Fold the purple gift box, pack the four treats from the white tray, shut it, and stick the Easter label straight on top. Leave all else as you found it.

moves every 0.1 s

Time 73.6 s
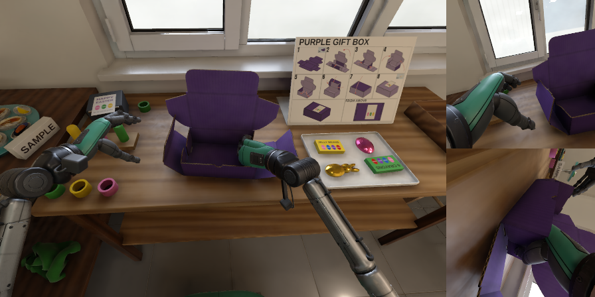C549 R522617348511551586401509508000t517541623i522554624m503551626r488549621l472551609e578602234 L443590334548573548511549414092t515506624i521400625m504399625r487400622l472400605e420601213 E497540

L506511522503504493500t500493500i500509500m500506500r500505500
L511524531504505490500t500487501i500506501m500504500r500506500l500504502
L514538533505505489500t499498500i500501500m500502500r500501500l500501500e506503519
L514543525505504489500t499497500i500503500m500505500r500504500l500504502e508503515
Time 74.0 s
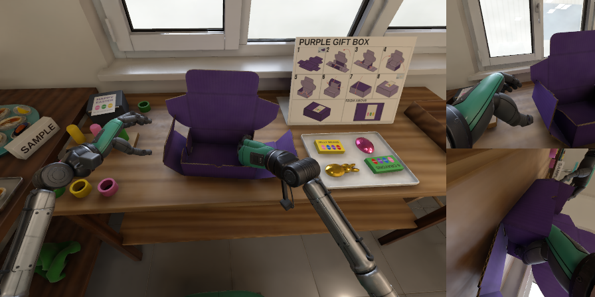C549 R522617348511551586401509508000t517541623i522554624m503551626r488549621l472551609e578602234 L447599344560565547511552415074t515495625i521407626m504405625r487406622l472405607e420602220 E497540

L511537515504504491500i500502499r500504500e509503509
L506523507502502494500i500503500m500504500e507502505
L503511503501501497500t501485500i500506500m500504500r500502500
Lt500501500i500501500m500501500r500500499
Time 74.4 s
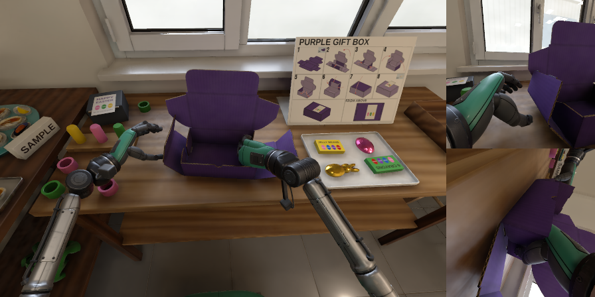C549 R522617348511551586401509508000t517541623i522554624m503551626r488549621l472551609e578602234 L450609348567557548513555417067t515493625i521411626m504411625r487409622l472408608e423602222 E497540

L500500500t500503500r500501500
hold
L501502500
L504506498
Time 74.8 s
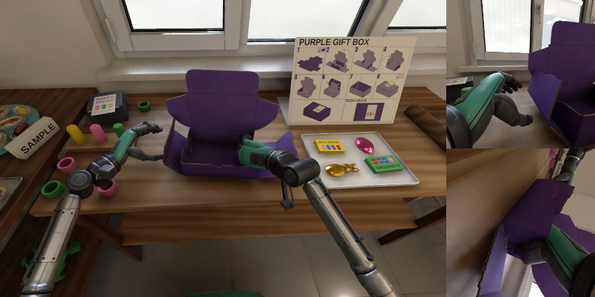C549 R522617348511551586401509508000t517541623i522554624m503551626r488549621l472551609e578602234 L450609348567556548513555417069t515496625i521411625m504411625r487410622l472408608e423603222 E497540

L509508496501501500500
L513500497504505498500
L515491501508509497500
L514489503509508501500
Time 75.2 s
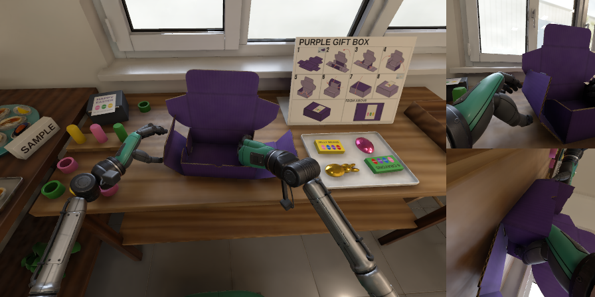C549 R522617348511551586401509508000t517541623i522554624m503551626r488549621l472551609e578602234 L455609347571552546509559420070t515496625i521411625m504411625r487410622l472408608e426603223 E497540

L512493502508505506500
L511496502506503508500
L510496502506503508500
L510496502507503508500
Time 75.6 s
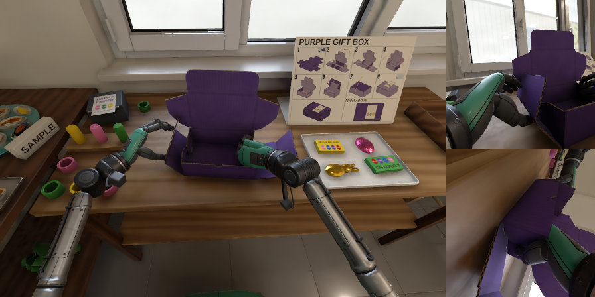C549 R522617348511551586401509508000t517541623i522554624m503551626r488549621l472551609e578602234 L459606347569554548498567426070t515496625i521411625m504411625r487410622l472408608e427603225 E497540

L511496502507504508500
L511496502506504508500
L511497502507504509500
L512499503508504510500
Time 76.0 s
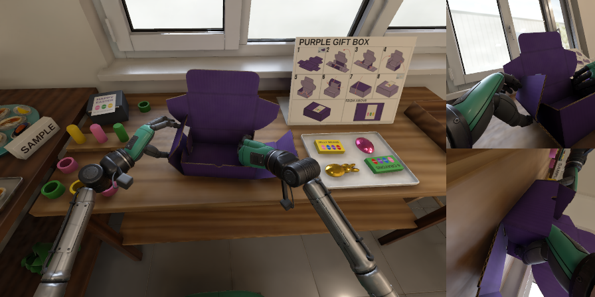C549 R522617348511551586401509508000t517541623i522554624m503551626r488549621l472551609e578602234 L463605348565558550486573433070t515496625i521411625m504411625r487410622l472408608e427603227 E497540

L514500503509506511500t501499500
Rt502534480i498480490m502486492 L514501503509507512500
L514502503510507512500i501499500
L514503503510506512500
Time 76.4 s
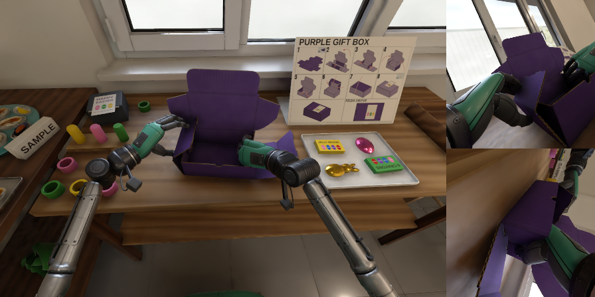C549 R522617348511551585401509508000t516542623i520554624m502551626r488549620l472551609e578602234 L469605349560561552468577445070t515496625i521411625m504411625r487410622l472408608e427603230 E497540

Rt502534480i499481490m503485490 L513502503509506512500t500497500i501503500m500503500r500503500l500503501
L510502503508506511500t501490500i500506500
L507503503507505509500t501481499i500511500m500505500r500505500l500505501
L505503503507504508500t501488500i500506500m500502500
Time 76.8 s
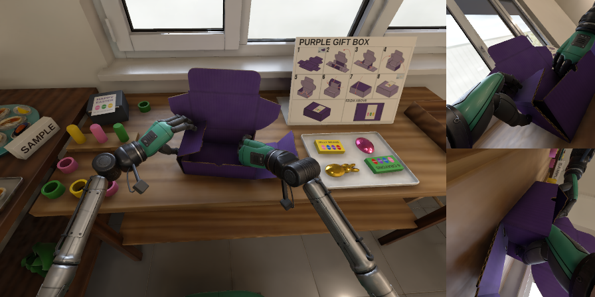C549 R522617349511551585401509508000t516542623i522554624m503550625r488549620l472551609e578602234 L472606350554564555452577458063t514492624i521414625m504414625r487414622l472412609e427602233 E497540

Ri498479489m502486491 L505502502507504509500t501494500m500503500r500506500l500506500
L506502502507504509500t502497500i500503500r500506500l500505500
L506502502507504508500t502495500i500504500m500504500r500506500l500506500
Rt501534480i499480490m501487492 L506503502507504508500i500504500r500504500
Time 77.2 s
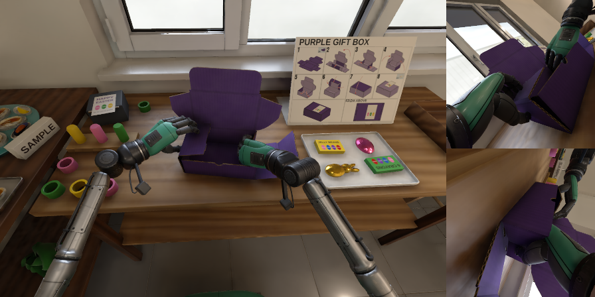C549 R522617349512551585401509508000t516542623i520555624m504550625r488549620l472551609e578602234 L474607351549564559441574468056t514488624i521418625m504417625r487420622l472419610e426602235 E497540

L506504502507504509500t501497500i500502500m500502500r500501500l500501500
L505506503508505511500t500499500i500499500m500499500r500498500l500498500
Rm499490495 L505507504509506514500t500501500
Rm498491495 L505507504509506515500
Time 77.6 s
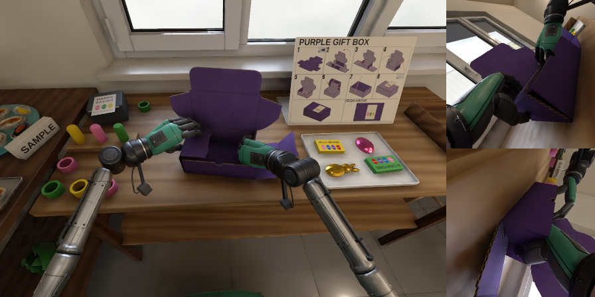C549 R522617349512550586401508509000t517542623i521555624m507551626r488549620l472551609e577602234 L475609352543565563428567481055t514488624i521418625m504418625r487420622l473419610e425601238 E497540

L504507504508506514500t501500500m500504500r500502500l500502500
Rm499489494 L503507503507505514500t501492500i500504500m500502500r500503500
Rt502534480i499479489m500488493r501497499 L501508503505504513500
L501507502505504513500t501492499i500505500m500501500r500502500l500502500
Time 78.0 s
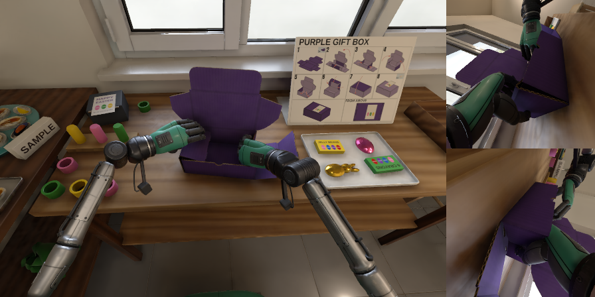C549 R522617349512551585401508509000t516542623i521555624m506551626r488549620l472551609e577602234 L476611353535566566415553492050t515484625i520419625m504420625r487422622l473420610e423599241 E497540

L501507502504504512500t501493499i501505500m500502500r500503500l500503500
Ri500481490 L501506502503503511500t501494499i501506499m500503499r500503500l500504500
L500505502502503510500t500493499i500507499m500504499r500503500
L499504502502503510500t500493499i500507499r500503500l500503500
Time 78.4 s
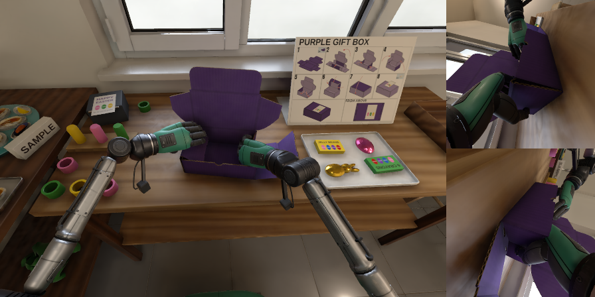C549 R522617349512551585401509508000t516542623i521555624m505551626r489549621l472551609e577602234 L476613354528568568408539499040t515478624i521424625m504423625r488426622l473424610e421598243 E497540

Ri499479490r500498499 L499505501502503509500t500492499i500506500m500503500r500503500
L499505501502503509500t500492499i500507500m500503500r500503500l500503500
L499504502502503509500t501492499i500507499m500504500r500503500
L498503502502503508500t501491499i500508499m500504500r500503500l500503500
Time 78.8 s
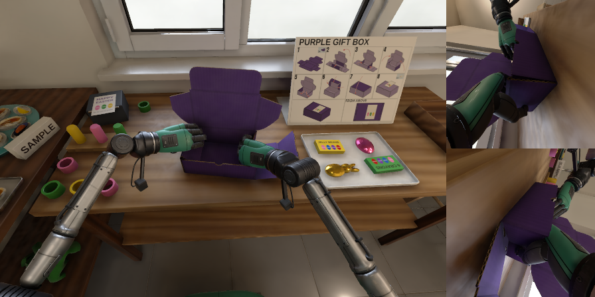C549 R522617349512551585401508508000t516542623i520555624m505551626r488549621l472551609e577602234 L475615354521569569404526504029t515472623i520429625m504427624r488429622l473427610e419596245 E497540

L498502501502503507500t501491499i500508499m500505500r500503500l500503500
L498502501502503507500t501490498i500508499m500505500r500503500l500504500
L498501501502503507500t501490497i500509498m500505499r500504500l500504500
L498501501502503507500t501489497i500509498m500505499r500504500l500504500
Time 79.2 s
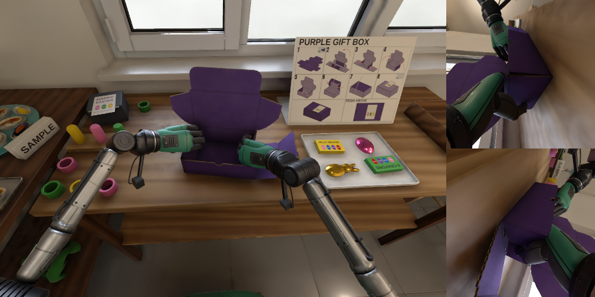C549 R522617349512551585401508508000t516542623i520555624m505551626r488549621l472551609e577602234 L474615354517569571402516508017t515465622i520434624m505433624r488433622l473431610e417595246 E497540

L498501501502503506500i500508498r500504500l500504500
L497500501502503506500i500507498m500503500
L497500501502502506500t500493498i500508498r500502500l500503500
L498500501501501504500t500491497i500510497m500504499r500502500
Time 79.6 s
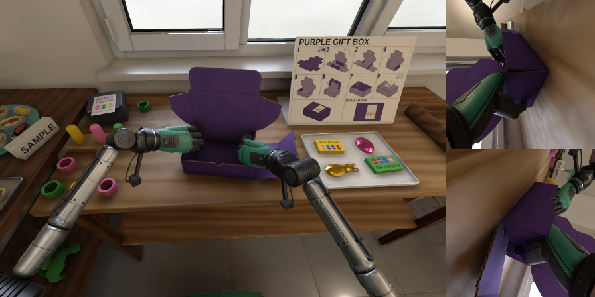C549 R522617349511551585401508508000t516542623i520555624m505551626r488549621l472551609e577602234 L473616354514568572401507512010t516461621i520436624m505436624r488437622l473435610e415594247 E497540

Lt500489496i500512496m500505498
L499501502t500488495i500512496
Lt500486495i500514496m500506499r500502499l500501500
Lt500486495m500506499r500505498
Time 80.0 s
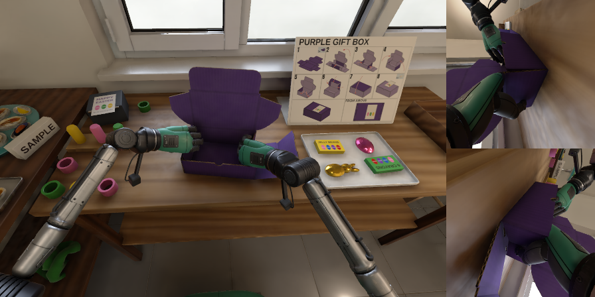C549 R522617349511551585401508508000t516542623i520555624m505551626r488549621l472551609e577602234 L472616354513568572401506513007t516460621i521438624m505438623r488438622l473437610e415594248 E497540

Lt500485494i499514495m500506498l500502500
Lt500483493i499515494m500507497l500502500
Lt500484494i499515495l500502500
L500500504500501500500t500489496i500512496m500505498
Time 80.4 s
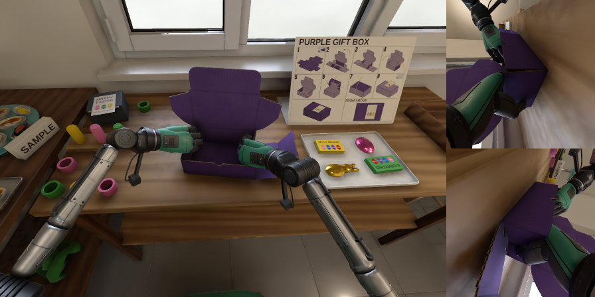C549 R522617349511551585401508508000t516542623i520555624m505551626r488549621l472551609e577602234 L472616354513568572401506513005t515460622i521440624m504439624r487439621l473438610e415594248 E497540

L502500506500502500500t499491498i500508498
L503501508500503500500t499494498i500506498m500504499r501503499l500502499
L503501509500503499500t498497499i500504498m500503499r501502499
L502501508t498499500i500503499m500502500l500501500
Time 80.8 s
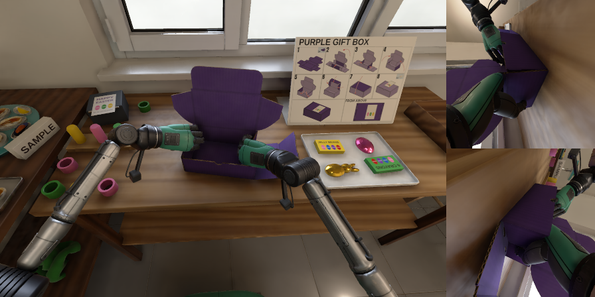C549 R522617349512551585401509509000t516542623i520555625m505551626r488549621l472551609e577602234 L474616356516568571402506517007t515461622i521440624m504439624r488439621l473440609e416593251 E497540

Lt499501500r500501500
Lt499499500m500501500r500499500l500499500
L500501503500500500500t500497499i499504499m500502499l500501500
Lt501486495i499510497m500505498r500501500
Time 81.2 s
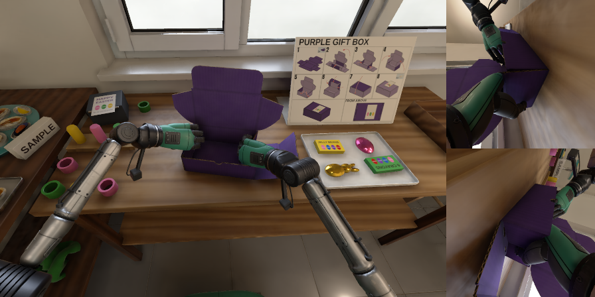C549 R522617349512551585401509509000t516542623i520555625m505551626r488549621l472551609e577603234 L474616357517568571402506517008t514463623i521440624m504439624r488439621l473439609e417593252 E497540

Lt503473488i499517494m500508497r500503499
Rt503534481i499479489r500497499 Lt504468483i499519492m500510495r500504499l500503499
Lr500504499
Li499518492m501510496l500504499
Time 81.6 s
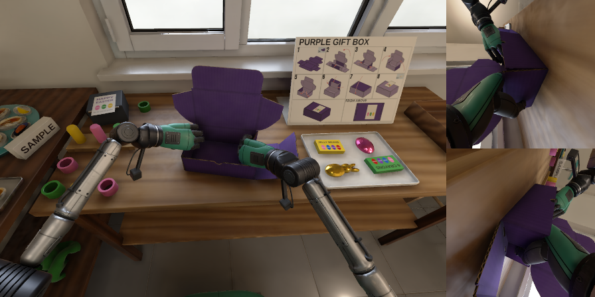C549 R522617349512550585401508509000t517542623i521555625m505551626r488548621l472551609e577602234 L474616357516568571402506517003t514460622i521442624m504441623r488440621l472440609e417592252 E497540

Ri499478488r501497499 Lt505470484r500504499
L500501502
L500504502t504470484
Ri500480489 L500506501
L499508501
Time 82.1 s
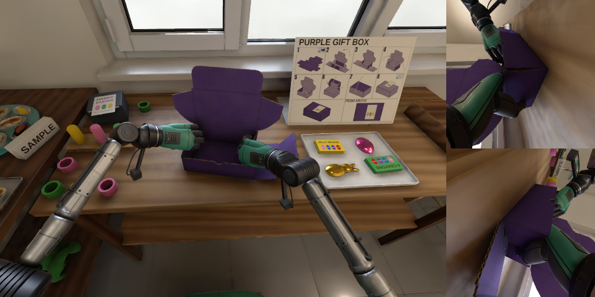C549 R522617349512551585401509509000t516542623i519555624m505551626r489548621l472551609e577603235 L474616357517568572402506518003t514460622i522443624m505442624r487441621l473441609e417593252 E497540

L499509502
Rt503534480i499478488r500498499
Lm500510495r501505498l502504499
hold
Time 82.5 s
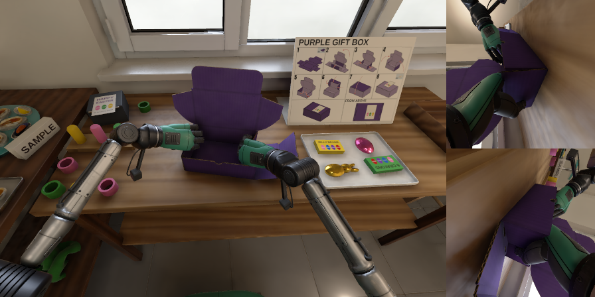C549 R522617349513551585401509509000t516542623i519555624m505551626r489548621l472551609e577603235 L474616357517568572402506517003t514460622i522443624m505442624r487441621l472440609e417593252 E497540

Ri500480490r500497498
hold
hold
Ri499478488
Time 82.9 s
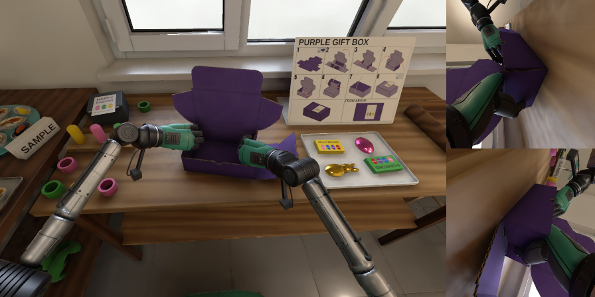C549 R522617349512550585401509509000t517542623i522555624m505551626r488548621l472551609e577603235 L474616357517568572402506517003t514460622i522443624m505442623r488441621l473441609e417593252 E497540

R498508500500500500500t502529484i498481490m500491494 L499509502t504475489i498514495m500508496r500504499l501503499
R497507501496504500500t500522490i499485493m500493496r500499500 L499511501t503483493i498510497m500506497r500503499
R497506501493508500500t500516493i500491496m500494496 L498513501t503489496i498506498m500505498r500502499
R496506502490510500500t500513495i500493497m500495497r500499500 L498515502t503492497i499504498m500504498l501502499
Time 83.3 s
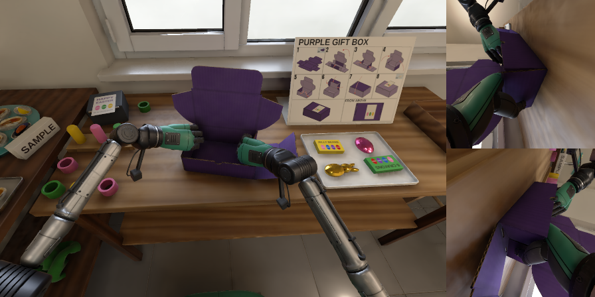C549 R522617349517555582402509515000t516541623i521555624m505551625r488548621l472551609e572604235 L474616357517568572402506517004t514461623i520443624m504442623r488441621l472441609e417593252 E497540

R496505502490509500500t500511496i499494498m500496498r500499500e483503507 L498516502t503490497i500504499m500501501r500501500l500501500
R497505502494506500500t501509497i500495498e492501506 Lt503492498i501503500m500500501r500500501
Rt501508498i500496499m500496499 Lt503493498i501502499l501500500
Rm500497499 Lt503494499i500502499r500501500l501501500
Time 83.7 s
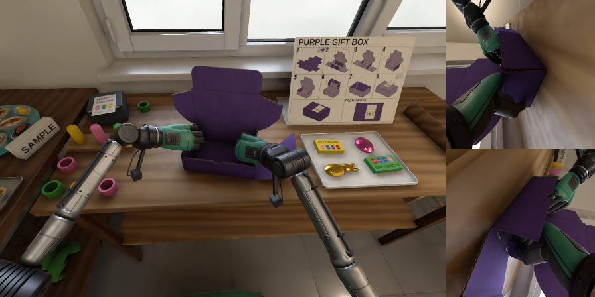C549 R522617349524561575403510523000t515539624i520555624m504551625r488548621l472551609e568604237 L474617357516568571402506517005t513461623i521442625m504441625r487440622l472440610e417593252 E497540

Rt502508498i500497499 Lt503495499r500502499
Rt502507497 L498514501m500501500
Ri500498499 Lt503496499i500502500
hold
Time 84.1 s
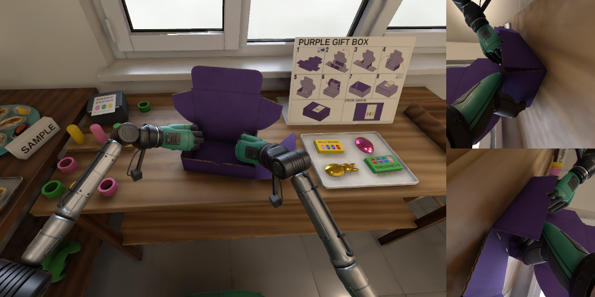C549 R522617349524561575403510523000t514539624i520555624m504551626r488548621l472551609e568604237 L474617357516569570402506516006t513462623i521441624m504440625r487440622l472439610e417593252 E497540

Rt502507498 Lt503495499i500503500r500501500
Li500503499m500502499
Rt503507498
L498516501t503494498l501502499
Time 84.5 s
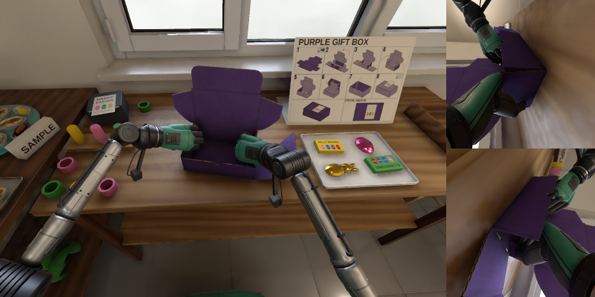C549 R522617349524561575403510523000t514539624i520555624m504551626r488548621l472551609e568604237 L474617357516569570402506516006t513462623i521442625m504441625r487440622l472440610e417593252 E497540

Rm500498499 L498518501
Lm500502500
L497518501502501500500t502496499i500502500m500501500l500501500
Lt501499500i500501500r500501500l500501500
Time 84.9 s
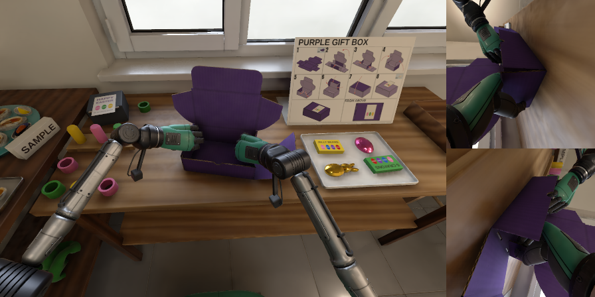C549 R522617349524561575403510523000t515539624i520555624m504551626r488548621l472551609e568604237 L473617357516570570402506516006t513462623i521442625m504441625r487440622l472440609e417593252 E497540

Lt500501500i500499500m500499500r500499500l500499500
Lt500501500i500498500m500498500r500498500l501498500
Lt500502500i500498500m500497500r500497500l500498500
Lt500502500i500497500m500497500r500497500l500497500
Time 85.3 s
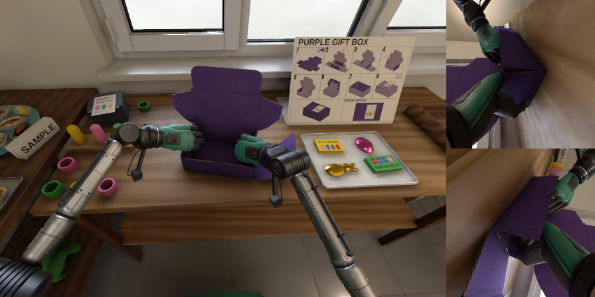C549 R522617349524561575403510523000t515539624i520555624m504551626r488548621l472551609e568604237 L473618357516570569401506516010t513464623i521439625m504439625r487438622l472438609e417592253 E497540

Lt501507500i500494500m500494500r500494500l500492500
Lt501508501
Lt502507501l501495500
hold
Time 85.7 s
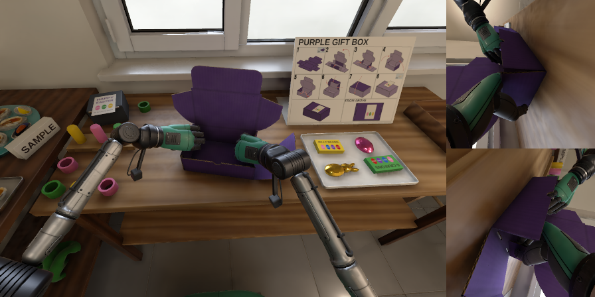C549 R522617349524561575403510523000t515539624i520555624m504551626r488548621l472551609e568604237 L473618357516571569401506516023t514471624i521434625m504433625r487433622l472431609e417592253 E497540

Lt501502500i500499500
L498518501
L498519501
hold
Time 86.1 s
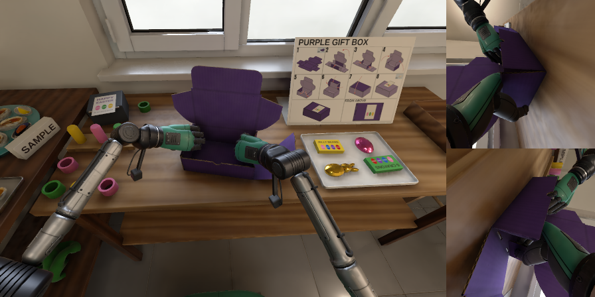C549 R522617349524561575403510523000t515539624i520555624m504551626r488548621l472551609e568604237 L473618357516571569401506516025t515473624i521433625m504433625r487432622l472430609e417592253 E497540

hold
hold
L499508501t500504500i500496500m500496500r500496500l500496500
L500497501t500510500i500490500m500490500r500491500l500490500
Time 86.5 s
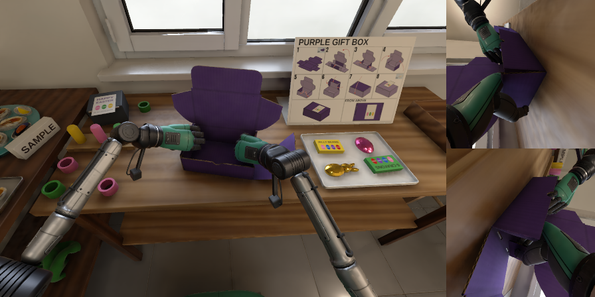C549 R522617349524561575403510523000t515539624i520555624m504551626r488548621l472551609e568604237 L473618357515571568401506516029t515475624i521431625m504431625r487430622l472428609e417592253 E497540

L501486502t500512500i500488500m500489500r500489500l500489500
R500505502499500499500 L501477501504501499500m500492500l500492500
L501474498496499501500i500496500
L501477497488497503500
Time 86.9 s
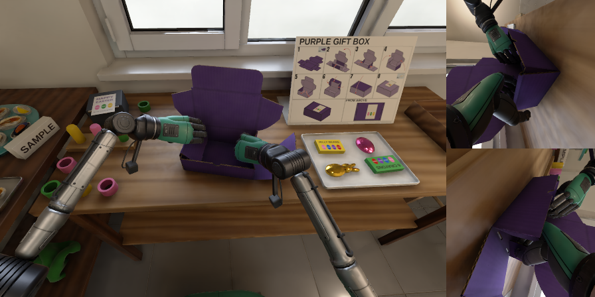C549 R522617348524562575403510523000t515539623i520555624m504551626r488548621l472551609e568604236 L474609356514573567401505515050t514485624i521419625m504421625r487421622l472419610e415591254 E497540

L501479497483496505500
R500504502 L501479497481496505500i500501500
L501479497481496505500i500502500
L501480497482495505500
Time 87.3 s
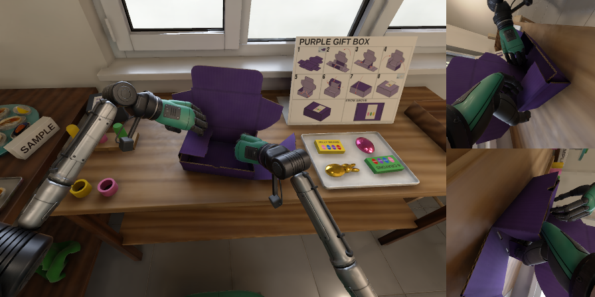C549 R522617348524562575403510523000t516539623i520555624m504551626r488548621l472551609e568604236 L474601354506588547400502509050t515486624i521420625m504421625r487421622l472418610e416584263 E497540

L504485496485491503500
L508491495489487500500
L511495494492484498500
L512496494492484498500
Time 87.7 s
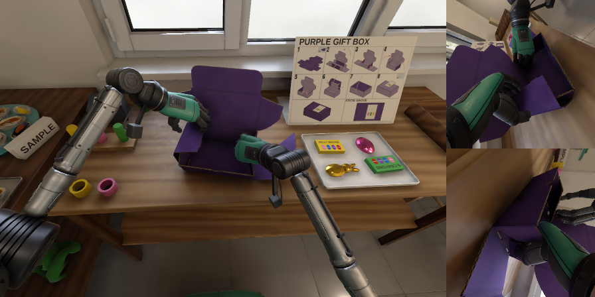C549 R522617348524562575403510523000t516539623i520555624m504551626r488548621l472551609e568604236 L476597351498594533401502490050t515486624i521421625m504421625r487421622l472418610e418582267 E497540

Rt503507498m500499499 L512496494492484498500
L512497494492484499500
L512499494492484499500
L512500494492484498500
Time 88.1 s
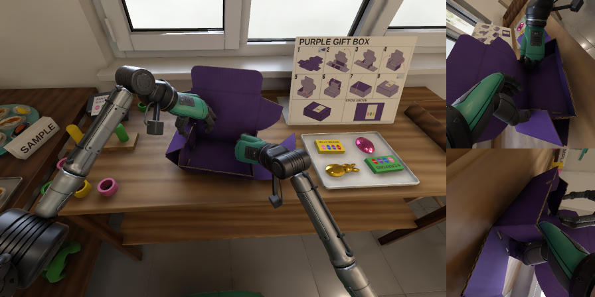C549 R522617348524562575403510523000t516539623i520555624m504551625r488548621l472551609e568604236 L481596348494598521405501468050t514486624i521421625m504421625r487421622l472418610e421583268 E497540

L511501495492484498500
L509501497493485499500
L506501499496490499500
hold
